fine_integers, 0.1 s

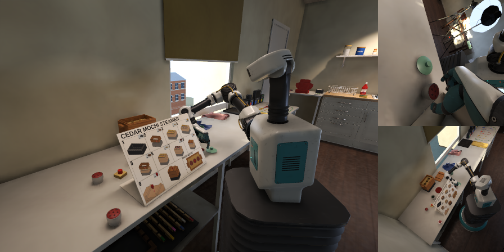R 291 -334 940, 3 34 -94, -100 9 0, 42, tips 15 8 124, 15 88 126, 6 43 74, -10 40 66, -21 39 59. Base. Camera 323 591 1399, 4 -94 -34, -100 -5 1
29064,-33397,93978,-19333,21175,3442,4225,1509,824,12438,1470,8751,12566,634,4347,7434,-959,4008,6590,-2131,3882,5949,0,0,0

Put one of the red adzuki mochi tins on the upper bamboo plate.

29023,-33353,92516,-19333,21174,3428,3752,1509,1224,12438,1470,8451,12566,635,4348,7444,-966,4048,6532,-2111,3884,5954,-11,1,-5
